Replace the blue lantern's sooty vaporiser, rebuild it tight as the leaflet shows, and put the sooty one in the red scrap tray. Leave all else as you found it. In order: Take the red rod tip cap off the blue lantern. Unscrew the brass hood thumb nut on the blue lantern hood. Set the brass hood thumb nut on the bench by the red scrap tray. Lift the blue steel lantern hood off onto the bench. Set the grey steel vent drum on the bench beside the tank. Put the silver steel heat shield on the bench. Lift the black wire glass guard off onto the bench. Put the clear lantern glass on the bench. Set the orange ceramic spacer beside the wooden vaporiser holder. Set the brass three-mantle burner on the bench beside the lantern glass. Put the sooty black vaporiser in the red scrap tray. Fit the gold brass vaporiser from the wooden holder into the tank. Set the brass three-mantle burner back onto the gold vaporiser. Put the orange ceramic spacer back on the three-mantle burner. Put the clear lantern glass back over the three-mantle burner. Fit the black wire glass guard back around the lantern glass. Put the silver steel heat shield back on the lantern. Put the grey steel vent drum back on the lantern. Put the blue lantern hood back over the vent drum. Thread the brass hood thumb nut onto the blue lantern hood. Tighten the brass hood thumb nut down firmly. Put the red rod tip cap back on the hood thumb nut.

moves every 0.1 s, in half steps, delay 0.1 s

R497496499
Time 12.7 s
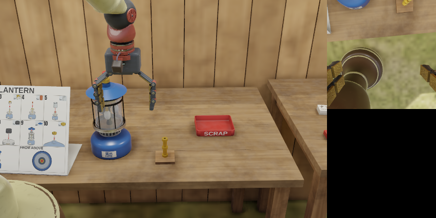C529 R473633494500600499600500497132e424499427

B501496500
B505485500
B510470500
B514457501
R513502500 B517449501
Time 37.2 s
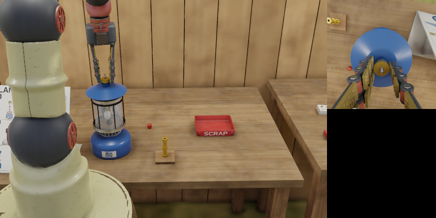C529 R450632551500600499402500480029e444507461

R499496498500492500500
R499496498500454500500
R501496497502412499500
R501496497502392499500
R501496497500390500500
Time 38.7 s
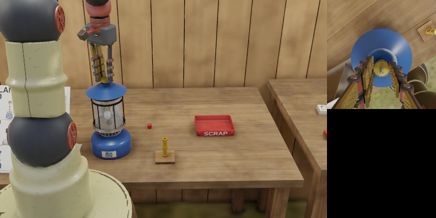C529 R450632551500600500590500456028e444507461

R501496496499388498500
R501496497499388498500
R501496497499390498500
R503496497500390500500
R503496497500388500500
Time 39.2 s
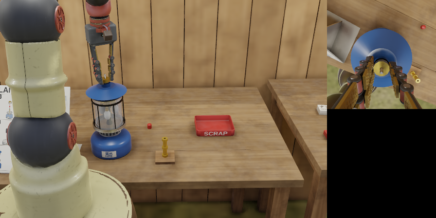C529 R450632551500600500584500554028e444507461

R501496497501388497500
R501496497501390497500
R501496497502390499500
R501496497500390500500
R501494497500388500500
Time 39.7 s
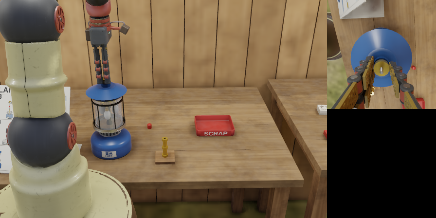C529 R450632551500600500497500600028e444507461

R501494497502388499500
R501494497502390499500
R501494497502390499500
R501494497500396500500
R501494497500434500500
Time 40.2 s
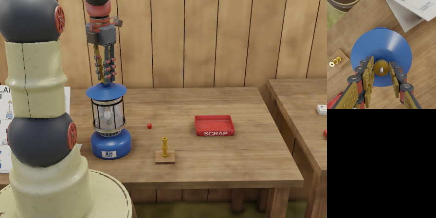C529 R450632551500600500413500550028e444507461

R501494497500476500500
hold
hold
R501494497500500500515
R501494497500500500509
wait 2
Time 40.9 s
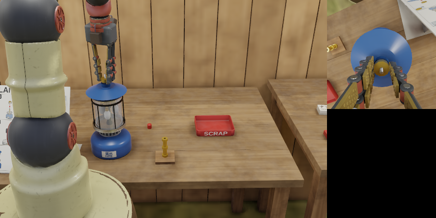C529 R450632551500600500405500532029e444507461

Re500496513
R502498499
R502498499500508500500
R501498497500546500500
R501498496500586500500
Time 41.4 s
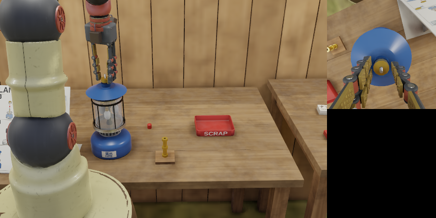C529 R450631551500600500406500534037e444506461

R501496497500606500500
R502496499500610500500
R502498499501612502500
R501498497501612502500
R503496497500610500500
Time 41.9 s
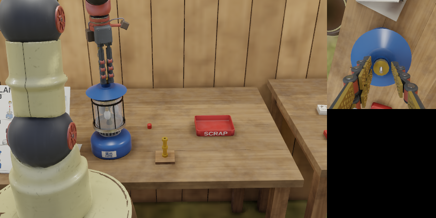C529 R449631551500600500470500595037e444506461

R503496497500610500500
R501498497500612500500
R501498497500612500500
R501498497500610500500
R501496497500610500500
